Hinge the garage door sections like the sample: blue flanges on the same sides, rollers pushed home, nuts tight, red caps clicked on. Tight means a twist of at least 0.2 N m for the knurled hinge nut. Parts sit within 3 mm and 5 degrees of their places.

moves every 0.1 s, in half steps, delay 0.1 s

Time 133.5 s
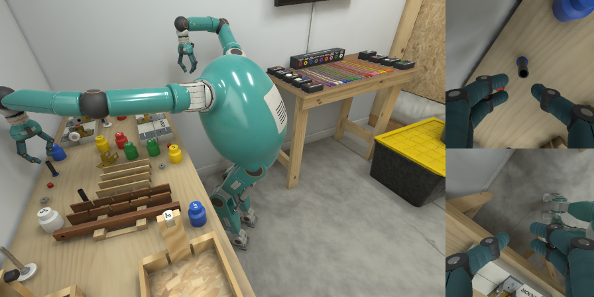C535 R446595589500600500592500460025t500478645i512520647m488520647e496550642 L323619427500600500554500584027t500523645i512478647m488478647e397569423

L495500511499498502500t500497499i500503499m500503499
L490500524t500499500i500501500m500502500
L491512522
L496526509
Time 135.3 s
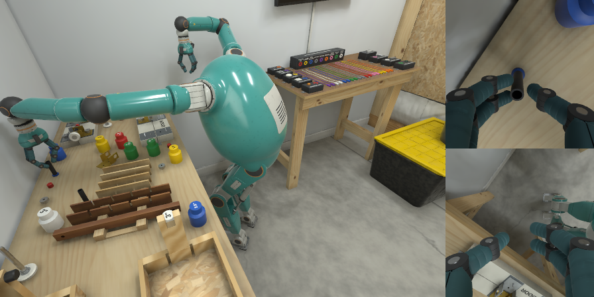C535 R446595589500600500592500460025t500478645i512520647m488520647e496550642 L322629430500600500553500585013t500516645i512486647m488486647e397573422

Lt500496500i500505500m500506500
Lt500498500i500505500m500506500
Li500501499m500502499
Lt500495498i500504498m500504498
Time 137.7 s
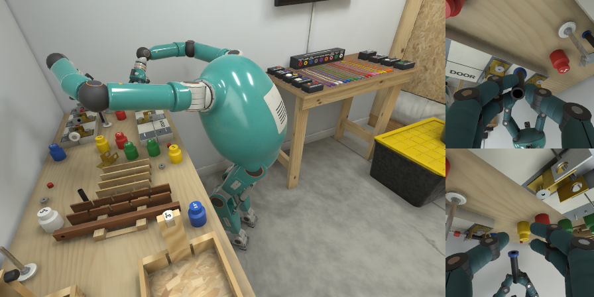C535 R377611528473571435592499461025t500478645i512520647m488520647e447575617 L366596508524580555411495546005t500513645i512490647m488491647e400562420

L527570550508458460500
L514580523506466466500
R500500500 L504566506504476474500
L499536497
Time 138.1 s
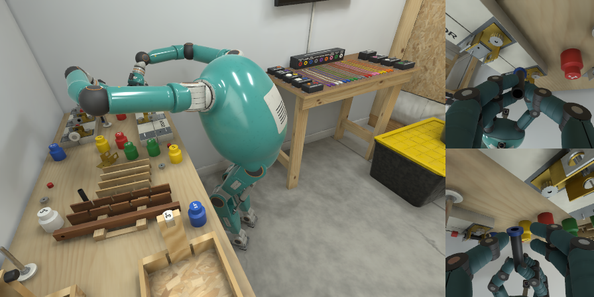C535 R376612528472571435592500461025t500478645i512520647m488520647e446575617 L370610515528571564404518522005t500513645i512491647m488491647e400567419

hold
L498500499500500500500
L500500500
R497502497499498502500
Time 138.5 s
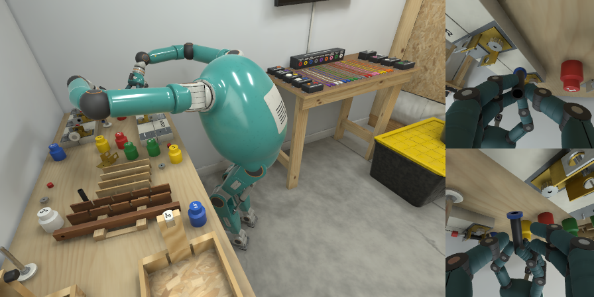C535 R376612528472571435592500461025t500478645i512520647m488520647e446575617 L370611515529571565404519521005t500513645i512490647m488491647e400568418

R490506492502494505500
R486512488504494506500
R487518484503496503500
R491522481
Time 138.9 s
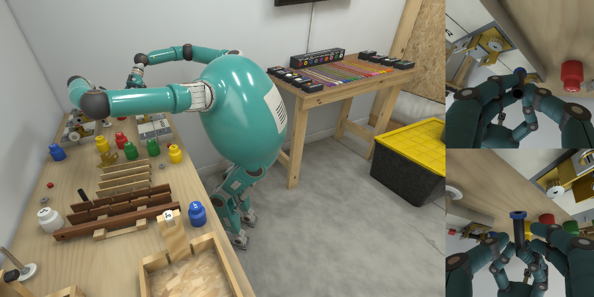C535 R374615524473571435593503464025t500478645i512520647m488520647e444577614 L370611515529571565404519521005t500513645i512490647m488491647e400568418

R492520482
R495514487
R498508495
hold
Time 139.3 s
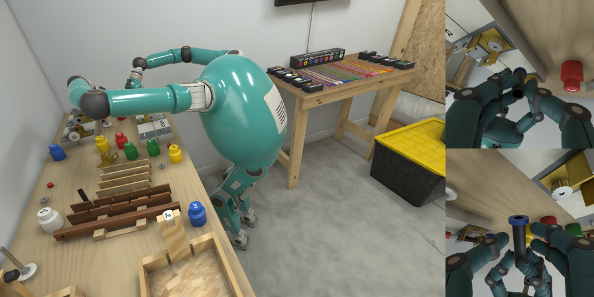C535 R373618522473571435593503464025t500478645i512520647m488520647e443579611 L370611515529571565404519521005t500513645i512490647m488491647e400568418

R500500500
hold
Rt500505500i500495500m500495500
hold
R500498500i500495500m500495500
Rt500505500i500495500m500495500
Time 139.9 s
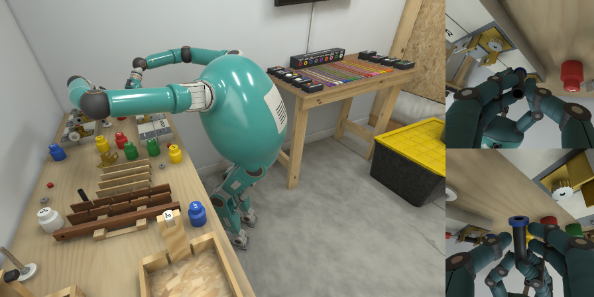C535 R373617522473571435593503464016t500483645i512516647m488516647e443578611 L370611515529571565404519521005t500513645i512490647m488491647e400568418

Rt500505500i500495500m500495500
Ri500494500m500495500
Rt500502499i500498499m500498499
Rt500507497i500494497m500494497
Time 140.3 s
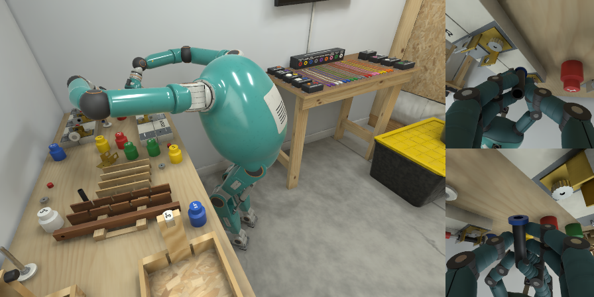C535 R373617522473571435593503464012t500484646i512514648m488514648e443578611 L370611515529571565404519521005t500513645i512491647m488491647e400568418

Rt500512495i500491496m500491496
Rt500513494i500490496m500490496
Rt500514494i500490496m500490496
hold
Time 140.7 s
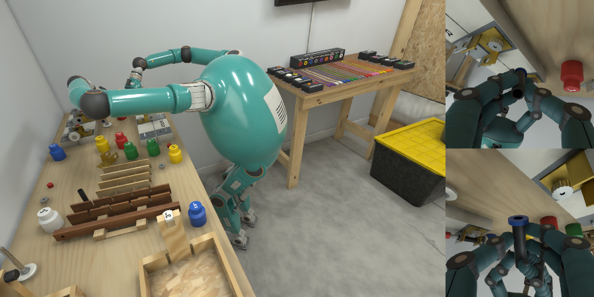C535 R373617522473571435593503464010t500486645i512513647m488513647e443578611 L370611515529571565404519521005t500513645i512491647m488491647e400568418

Rt500513495m500489496
Lt500494498i500505498m500505499
Lt500499500i500501500m500501500
Lt500501500i500499500m500499500
Lt500502500i500497500m500498500
Lt500503499i500496499m500496499
Lt500506499i500492499m500492499
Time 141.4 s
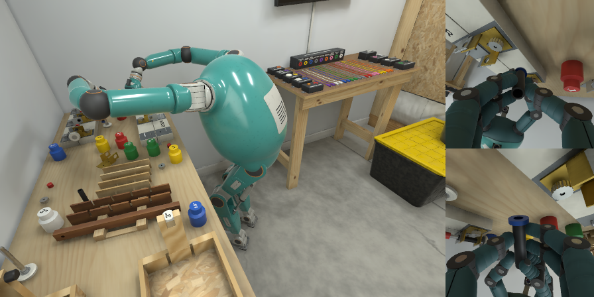C535 R373617522473571435593503464010t500486645i512513647m488513647e443578611 L370611515529571565404519521009t500515646i512488647m488489647e400568418

Lt500509500i500490500m500489499
Lt500505500i500493500m500492500
hold
hold
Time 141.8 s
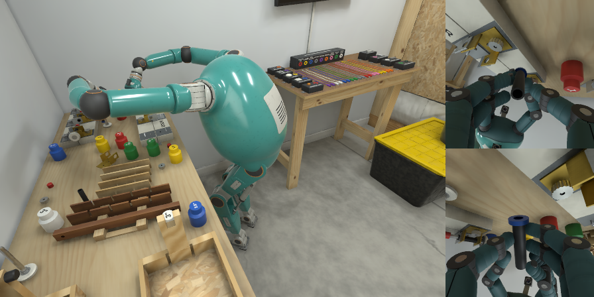C535 R373617522473571435593503464010t500486645i512513647m488513647e443578611 L370611515529571565404519521026t500522645i512479646m488479646e400568418

hold
L500498500
L499496497
R500498500 L497492492
L494484482
L493476475
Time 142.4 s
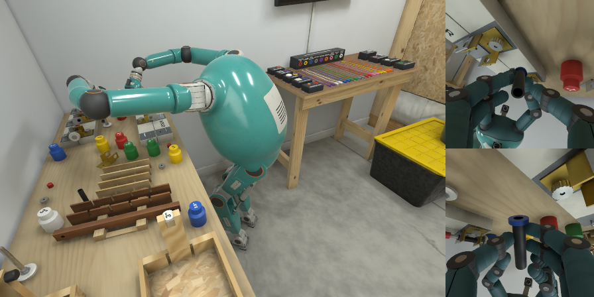C535 R373617522473571435593503464010t500486645i512513647m488513647e443578611 L369609513528571565404519521026t500522645i512479646m488479646e401567417

R502498512504498500500 L489472474498502504500
R502492542516492502500 L485472479494506508500
R501488572526484504500 L482480491486512518500
R502484594535478504500 L485494509475522529500
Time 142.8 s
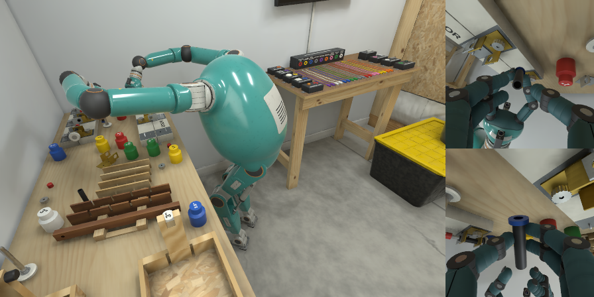C535 R373616528474576440595507468010t500486645i512513647m488513647e444575613 L366604508527574562404515524026t500522645i512479646m488479646e401565418

R504482606538474503500 L488506523468530536500e475472555
R505482610539472501500 L490510529464536539500e473470565
R505484608539470499500 L490510529461538536500
R503482607539468499500 L491512527460538533500
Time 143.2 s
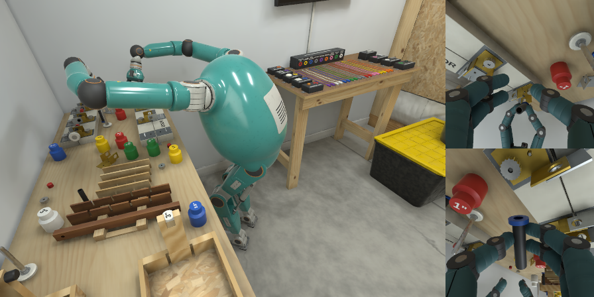C535 R374613551483589459599514491010t500486645i512513647m488513647e447568615 L364606512516591537411498545026t500522645i512479646m488479646e395560431

R502486607538468496500 L491514527460540529500
R502498605537470494500 L493514527459540526500
R503522592535470493500 L493512523466534520500
R501554565534470492500 L497504514481518509500
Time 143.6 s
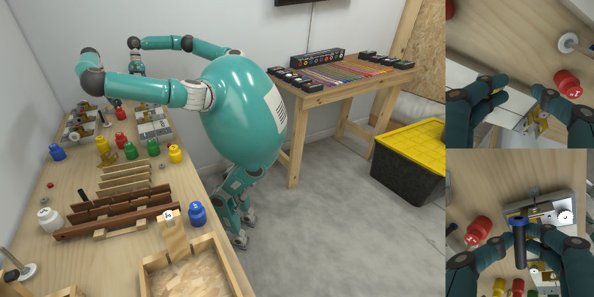C535 R375613577494599485597509521010t500486645i512513647m488513647e447564614 L361609518501600503430499572026t500522645i512479646m488479646e391557448

R500574537527474492500
R499574513518482494500 L499500497500500500500
R498556504510490497500
R500530500
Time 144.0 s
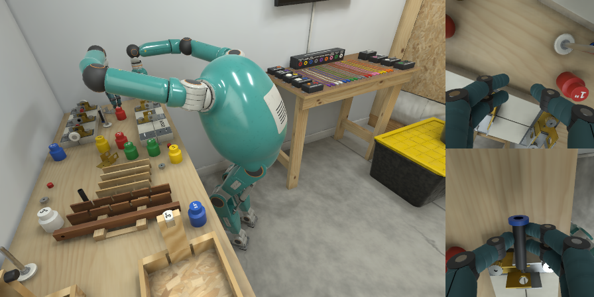C535 R375626582500600498594501535010t500486645i512513647m488513647e444570612 L361609518500600500432500573026t500522645i512479646m488479646e391556449

R500508500
hold
hold
R500502500
R500506500502500501500
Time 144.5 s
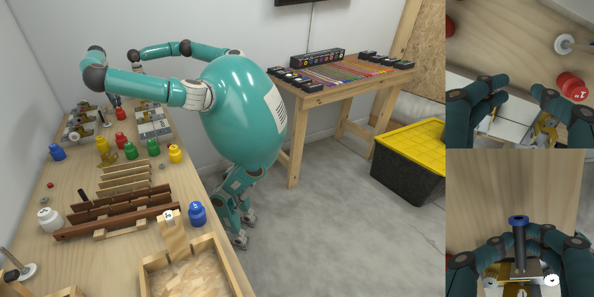C535 R375628582500600499593500536010t500486645i512513647m488513647e444570612 L361609518500600500432500573026t500522645i512479646m488479646e391556449

R500508500
R501504498501500503500
Re502490501
R502500494500500500500
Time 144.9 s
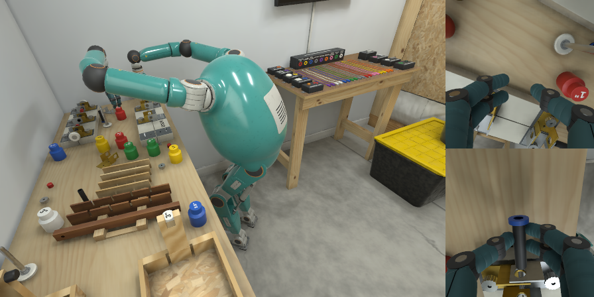C535 R375630582499600500593501536010t500486645i512513647m488513647e445570612 L361609518500600500432500573026t500522645i512479646m488479646e391556449

R504498491
R505502489
R504498491
R505498489
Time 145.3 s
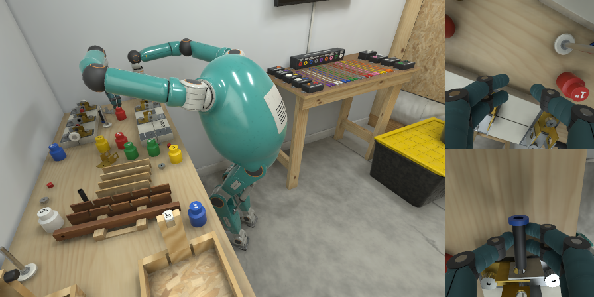C535 R376630580499600500593501536010t500486645i512513647m488513647e444569612 L361609518500600500432500573026t500522645i512479646m488479646e391556449

R505500489
R503500488
R500500500
hold
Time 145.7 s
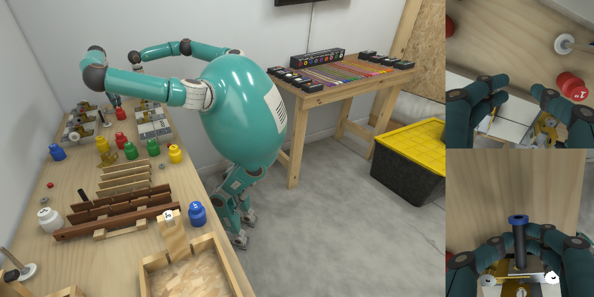C535 R377630579499600501593501536010t500486645i512513647m488513647e444569612 L361609518500600500432500573026t500522645i512479646m488479646e391556450

hold
hold
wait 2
R498500499
R494500500500498500500
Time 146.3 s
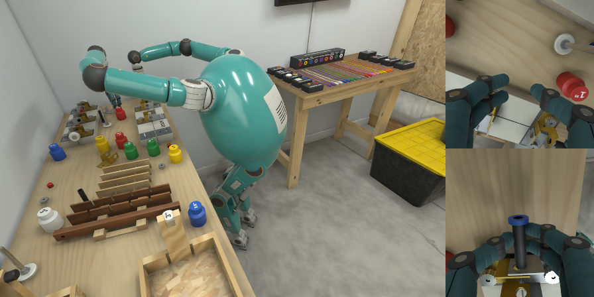C535 R376630580499600500593501536010t500486645i512513647m488513647e444569612 L361609518500600500432500573026t500522645i512479646m488479646e391556449

R493500501
R495500502498498499500
hold
R502500494
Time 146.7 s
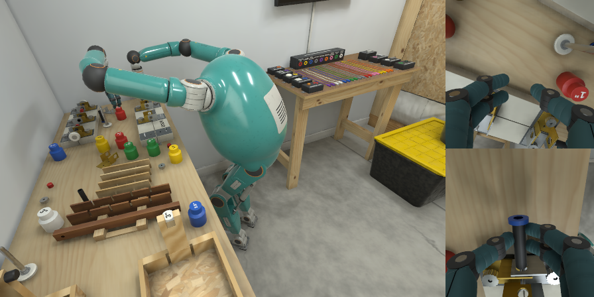C535 R375630580499600499593501537010t500486645i512513647m488513647e444569611 L361609518500600500432500573026t500522645i512479646m488479646e391556449

R504500491
R505500489
R505500489
R505500489
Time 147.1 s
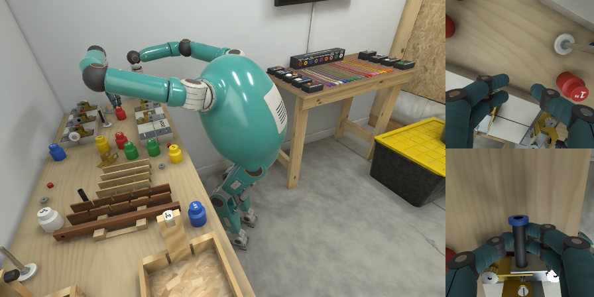C535 R376630578500600499593501537010t500486645i512513647m488513647e444569611 L361609518500600500432500573026t500522645i512479646m488479646e391556449

R505500489
R504500491
R504500491
R505500489
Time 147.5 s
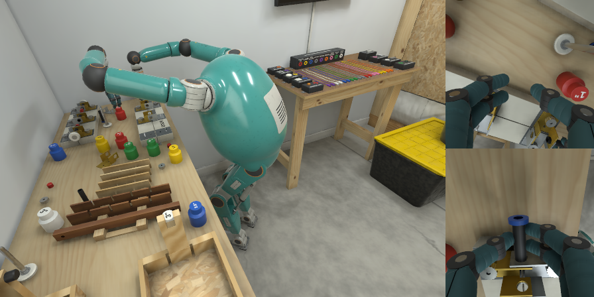C535 R377630576499600499593501537010t500486645i512513647m488513647e444569611 L361609518500600500432500573026t500522645i512479646m488479646e391556449

R505500489
hold
hold
hold
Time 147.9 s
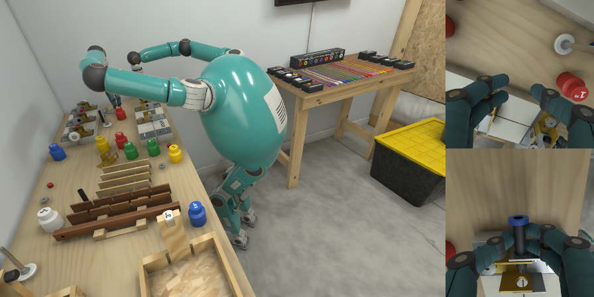C535 R378630574499600499593501537010t500486645i512513647m488513647e444569610 L361609518500600500432500573026t500522645i512479646m488479646e391556449

Rt500509497i500493498m500493498
Rt500502499i500498499m500498499
Rt500499500i500501500m500501500
Rt500498500i500502500m500502500
Rt500497500i500504500m500504500
Rt500495500i500506500m500506500
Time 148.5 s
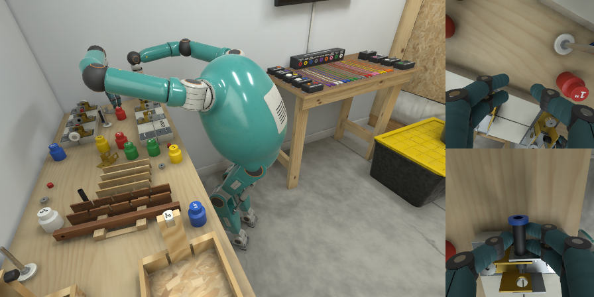C535 R378630574499600499593501537015t500483646i512515647m488515647e444569610 L361609518500600500432500573026t500522645i512479646m488479646e391556449

Rt500492500i500509500m500509500
Ri500507500m500507500
hold
hold
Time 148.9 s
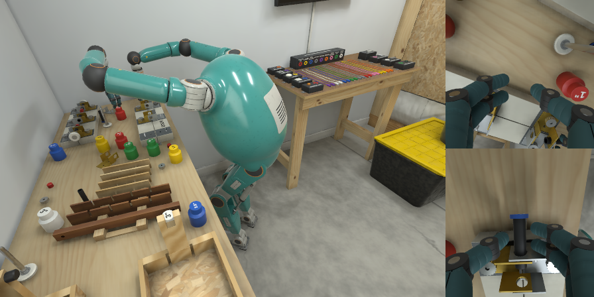C535 R378630574500600499593501537031t500475646i512524647m488524647e444569610 L361609518500600500432500573026t500522645i512479646m488479646e391556449

R498502499
hold
R498502504500496500500
R495504511496486498500
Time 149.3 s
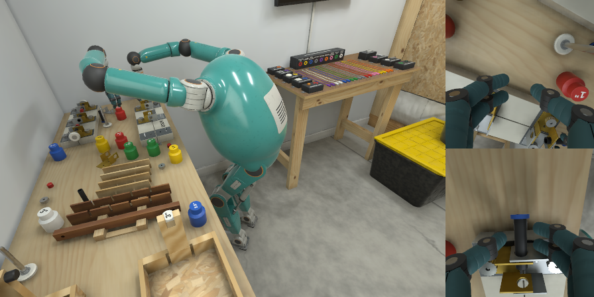C535 R378630574500600499592501538032t500475646i512524647m488524647e443569610 L361609518500600500432500573026t500522645i512479646m488479646e391556449

R492506518493478497500
R489506521493474497500
R489506521492474499500
R490506520492472499500
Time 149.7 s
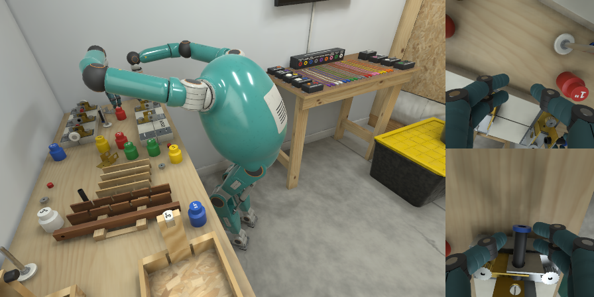C535 R375631578502600494584502554032t500475646i512524647m488524647e443572611 L361609518500600500432500573026t500522645i512479646m488479646e391556449

R491506518493476497500
R494504510
hold
hold
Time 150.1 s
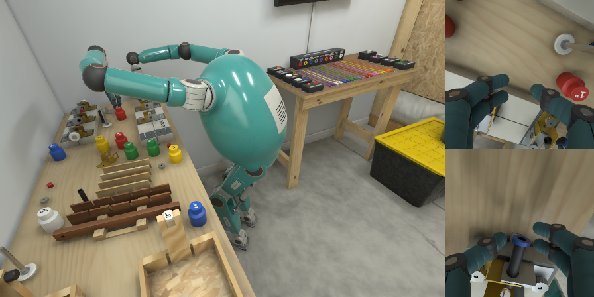C535 R374632581504599491578503563032t500475646i512524647m488524647e443574610 L361609518500600500432500573026t500522645i512479646m488479646e391556449

R502502501499500502500t500502500i500498500m500497500
R503504503t500511500i500489500m500489500
R501504503500502500500t500503499i500497499m500497499
Rt500507498i500494498m500495498
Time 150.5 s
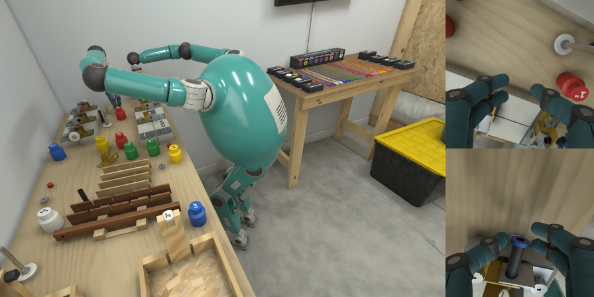C535 R375633581504599490578503562020t500481646i512518647m488519647e443574611 L361609518500600500432500573026t500522645i512479646m488479646e391556449

Rt500501500i500494500m500499500
Rt500504500i500497500m500496500
Rt500506499i500496500m500494499
Rt500507498i500498499m500493498
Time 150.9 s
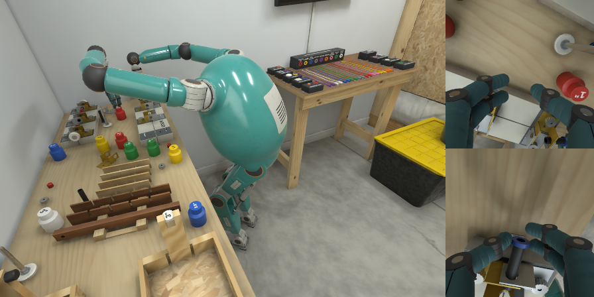C535 R375633581504599490578503562016t500483645i512514646m488518647e443574611 L361609518500600500432500573026t500522645i512479646m488479646e391556449

Rt500507498i500497499m500492498
hold
hold
R500494500496498498500t500505498m500491497
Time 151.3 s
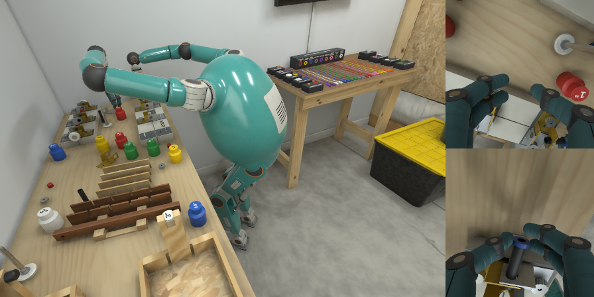C535 R374633581504599490578503562014t500484645i512512645m488518647e443574611 L361609518500600500432500573026t500522645i512479646m488479646e391556449

R500490500494496500500
R500488500492496499500
R500490500493496497500
R498492499493496497500
